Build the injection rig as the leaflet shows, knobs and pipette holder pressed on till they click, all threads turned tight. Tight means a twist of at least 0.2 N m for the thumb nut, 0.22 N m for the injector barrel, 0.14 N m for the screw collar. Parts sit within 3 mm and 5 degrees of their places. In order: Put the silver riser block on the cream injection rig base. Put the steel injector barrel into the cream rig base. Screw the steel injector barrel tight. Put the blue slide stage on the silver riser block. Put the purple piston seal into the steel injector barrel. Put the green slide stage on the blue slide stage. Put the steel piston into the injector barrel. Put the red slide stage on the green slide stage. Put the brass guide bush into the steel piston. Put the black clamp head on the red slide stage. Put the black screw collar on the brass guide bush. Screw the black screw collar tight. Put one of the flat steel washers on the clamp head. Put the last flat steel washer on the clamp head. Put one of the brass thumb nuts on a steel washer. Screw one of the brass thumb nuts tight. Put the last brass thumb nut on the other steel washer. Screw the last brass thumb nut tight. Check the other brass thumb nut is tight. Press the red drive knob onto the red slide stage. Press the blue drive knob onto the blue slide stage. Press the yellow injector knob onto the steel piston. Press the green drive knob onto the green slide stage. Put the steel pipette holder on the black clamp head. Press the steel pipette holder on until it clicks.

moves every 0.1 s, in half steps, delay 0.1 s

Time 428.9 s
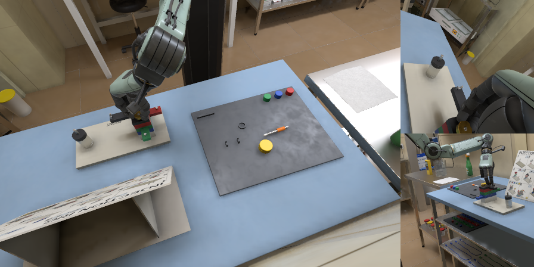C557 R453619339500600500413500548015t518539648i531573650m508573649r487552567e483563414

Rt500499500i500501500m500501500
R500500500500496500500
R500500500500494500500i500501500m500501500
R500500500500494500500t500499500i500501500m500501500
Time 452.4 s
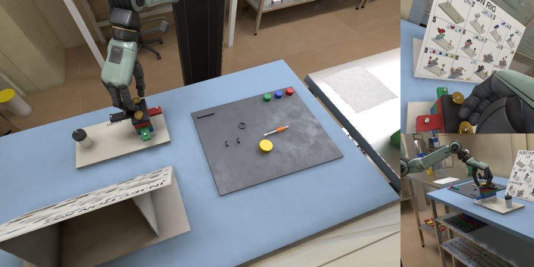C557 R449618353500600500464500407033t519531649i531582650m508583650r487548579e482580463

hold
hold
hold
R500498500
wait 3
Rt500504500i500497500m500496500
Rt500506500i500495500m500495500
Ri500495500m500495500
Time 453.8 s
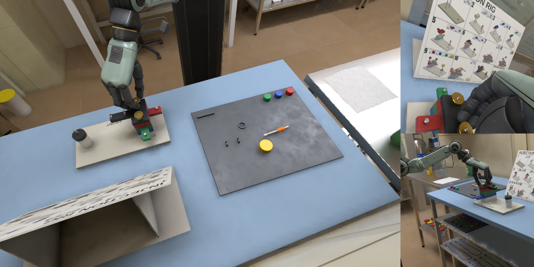C557 R449618353500600500464500407019t519536649i531573650m508576650r487548579e482580463

Rt501508498i499497499m500495498
Rt502522493i498491497m500489496r500500497
Rt503531489i498487495m499485494r500500496
R500500500500512500500t503529489
R499500498500536500500m499485494r500500497
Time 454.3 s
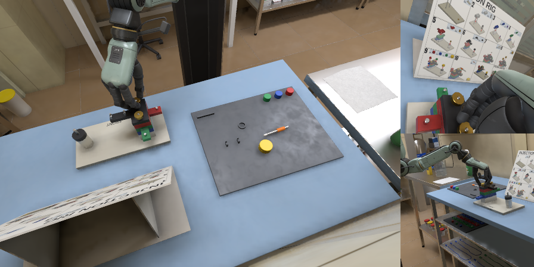C557 R449618353500600500460500408014t520540648i531572650m508575650r487548576e482580463

R499500498500554500500r500500497
R497500499500560500500r500500497
R497500499500562500500m499483493r500501497
R497500499503566501500t507533487i497489496m499480491r500501497
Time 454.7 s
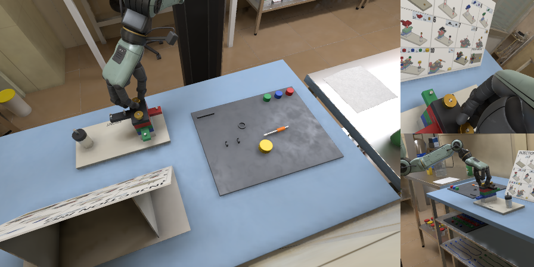C557 R449618352500600499425500434013t515540648i531569649m508576651r487549572e483579459

R497500499503570501500t510536484i497488495m499478490r500501497
R497498497500574500500t512537483i497487494m499477489r500501497
R496498500502580499500t515537484
R494498500502586499500t519537484i497490496r500501498
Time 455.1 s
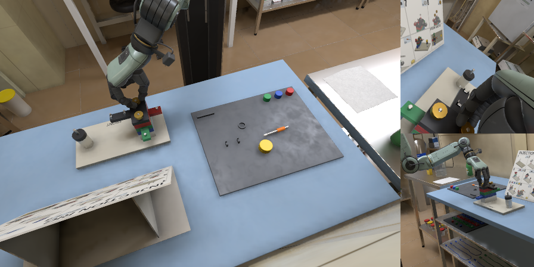C557 R449618352500600499401500485010t507542647i531565647m510577651r487550568e483577446

R494498502502568499500t522537484m497475488r500502499
R497496503502532499500
Rt525538483m497474487
hold
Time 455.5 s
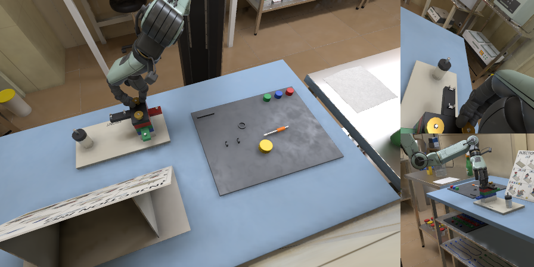C557 R449618351499600500401499514010t507542647i530564647m511577651r487552567e483574437

Rt526539482i498493497
R498498505t514520494i499496498m495485494
R499498507502502499500t489500499i500501500m498499500
Rt482491501m499501500
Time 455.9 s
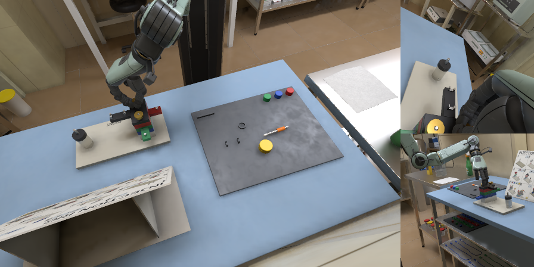C557 R448618351499600500401499515004t526547647i530563647m511577651r487552567e483574436

Ri500502500m500502500
Rt489498499i500502500
Rt493500499i500502500m500501500
Rt495496499i500505500m500504499r500500501
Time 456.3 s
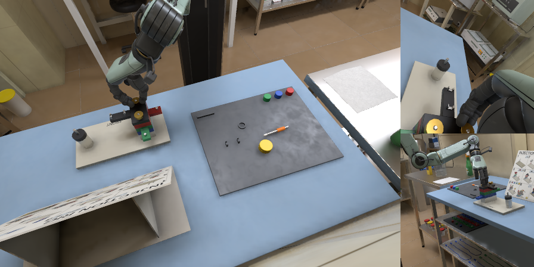C557 R449618351499600500401499516016t510538647i531566647m512580651r487552567e483574436

R499502507t502491500i501513502m499506499r500498505
Rt508492501i501516502m497504499r500499506
Rt509496502i499511502m497500500r500499506
Rt507500501i499503501m498497500r500499506
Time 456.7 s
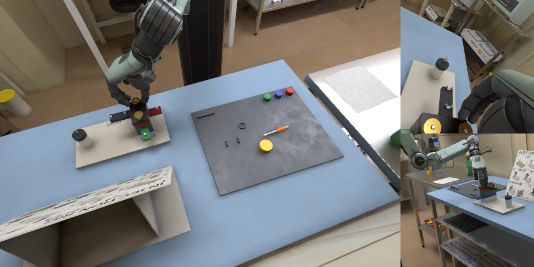C557 R448618352499600500401499516034t515530648i531582649m509585650r487551573e483574436

R499502498500498500500m499496500r500498505
R500502500500496500500i500498500r500498504
R501500502500496500500t501501500
R501498502500494500500
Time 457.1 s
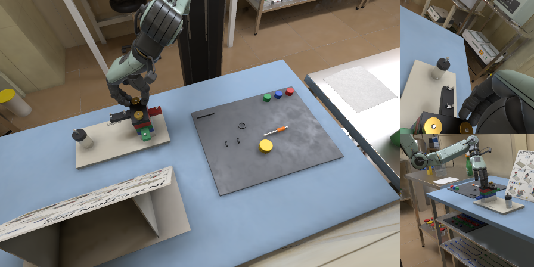C557 R448618352499600500401499514030t519531648i531581650m508581650r487548579e483574437

R500498500500494500500r500500501
R500500500499478498500
R502502499499450498500
R502500504500434500500
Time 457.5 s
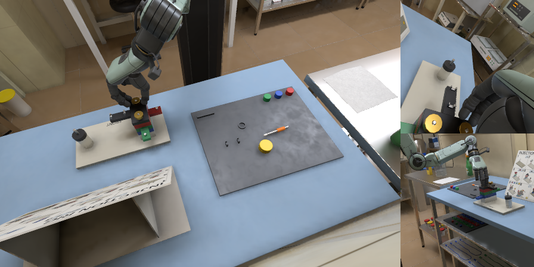C557 R449618352500600500400500493030t519532649i531581650m508581650r487548580e483576443

R502498504500428500500
R502500504498428501500
R501500502498430501500
R501500502497444499500
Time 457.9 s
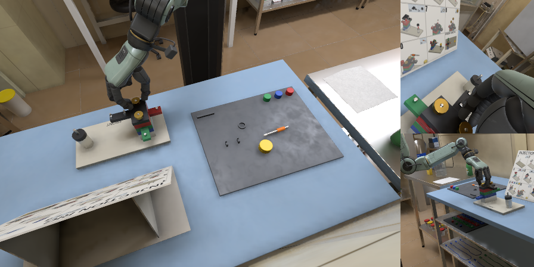C557 R449618352499600501419500442030t519532649i531581650m508581650r487548580e482579456

R500500500497472499500
hold
R500500500
hold
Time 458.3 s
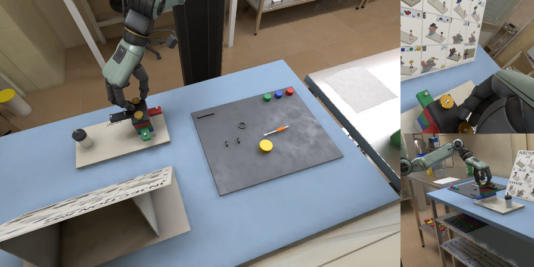C557 R449618352500600500426500432030t519532649i531581650m508581650r487548580e482579459

hold
R500478500t501498500i500502500m500502500
R507458501500498500500t501497500
R534454508500490500500i500502500m500502500
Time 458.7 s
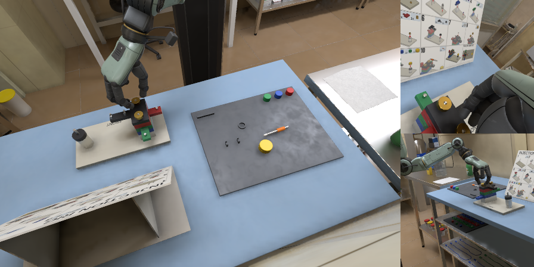C557 R449613353500600500427500432033t519530649i531582650m508582650r487548580e482579459

R563462515500484500500
R582474520502480499500
R594486522502480499500
R598496522502478499500
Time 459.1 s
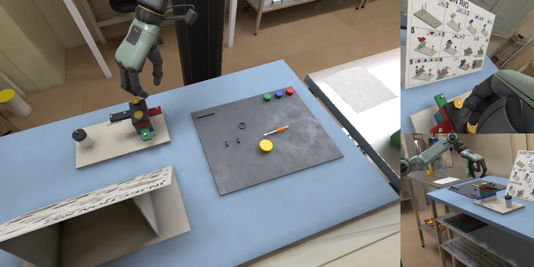C557 R466607357499600500437499423035t520529649i531583650m508583650r487548580e484580464

R599500524502478499500
R597502525499478498500
R599506524501478497500
R599508524501478497500
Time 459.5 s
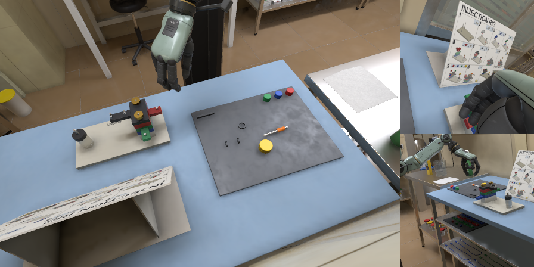C557 R488607362499600500451499413035t520529649i531583650m508583650r487548580e484580470

R598508522501478497500
R598510522501478497500
R598512522501480497500
R599512524501480497500
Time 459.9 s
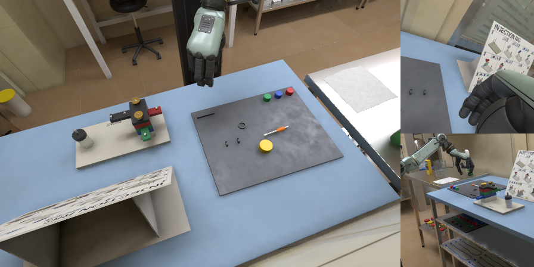C557 R510609367499600500465499406035t520529649i531583650m508583650r487548580e484580472

R599512524501478497500
R598516522501478497500
R596516523501478497500
R596518523501478497500
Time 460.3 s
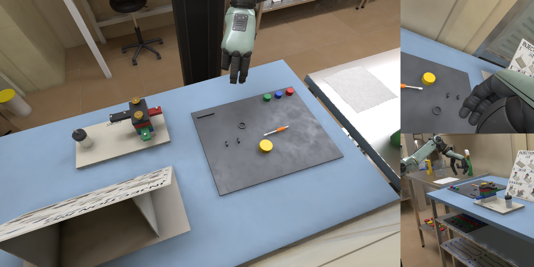C557 R532612372499600500481500402035t520529649i531583650m508583650r487548580e485580470

R598520522501478497500
R598520522501478497500
R596522523502478499500
R596526523501478497500
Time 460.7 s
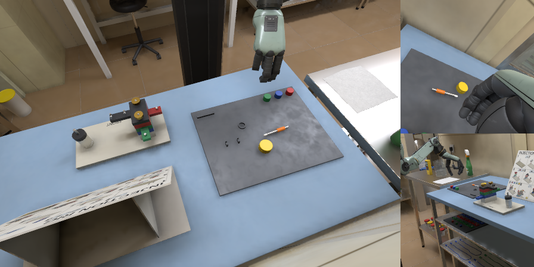C557 R553617377499600500498500400035t520529649i531583650m508583650r487548580e490580465

R594530522501478497500
R586530520499480498500
R577534518499482498500
R560538514501484497500
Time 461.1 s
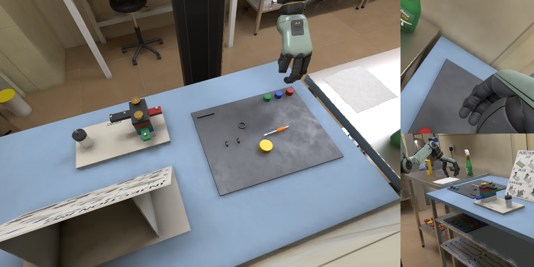C557 R572623382499600500513500401035t520529649i531583650m508583650r487548580e496579462

R541538509501488497500
R519524505499492498500
hold
hold
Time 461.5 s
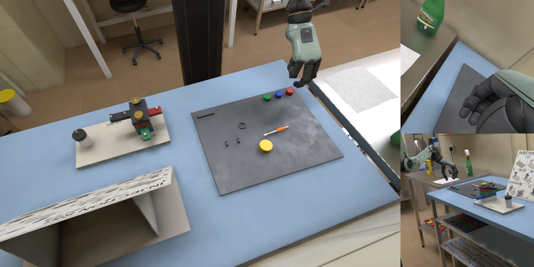C557 R578629383500600500519500402035t520529649i531583650m508583650r487548580e497579461

hold
R499526498
R499550498
R497554499500502500500
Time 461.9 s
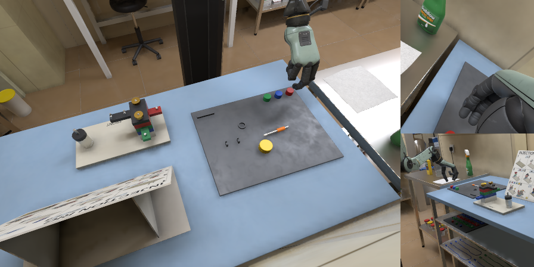C557 R578634383500600500519500402035t520529649i531583650m508583650r487548580e497579461

R498548501
R500540500
R500528500
R500514500
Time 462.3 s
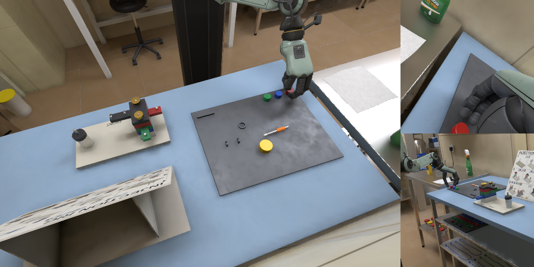C557 R578643383500600500519500402035t520529649i531583650m508583650r487548580e497579461

hold
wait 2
Rt500504500i500497500m500496500
Rt500505500i500495500m500495500
Rt500505500m500495500
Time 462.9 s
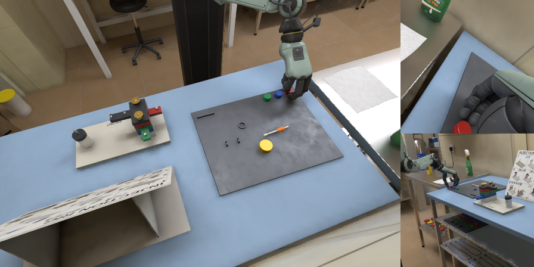C557 R578644383500600500519500402029t520532649i531580650m508580650r487548580e497579461

Rt500504500i500495500m500495500
Rt500504500i500495500m500495500
Rt500504500i500495500m500495500
Rt500501500i500495500m500495500
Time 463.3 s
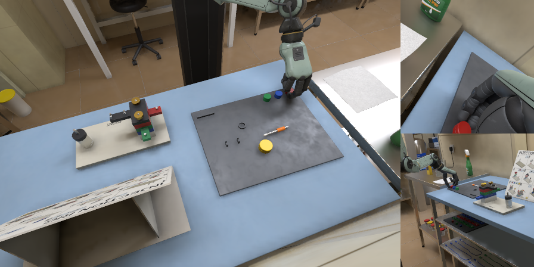C557 R578644383500600500519500402020t520535649i531575650m508575650r487548580e497579461

Rt500502499i500499499m500499499
R500502500t500506498i499498499m500498498r500500498
Rt501511497i499497499m500497498r500500496
Ri499496499
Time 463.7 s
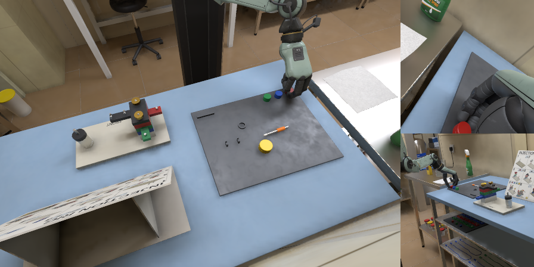C557 R578644383500600500519500402019t520536648i531574650m508574649r487548578e497579461

Rr500500496
Rm499496499r500500497
R500500500r500500497
Rr500501497
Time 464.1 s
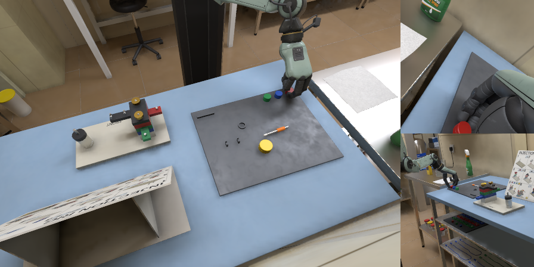C557 R578644383500600500519500402018t520537648i530574650m508573650r487548573e497579461

R496488500
R490468498r500501497
R471452493500498500500
R443448483t500509498r500501497
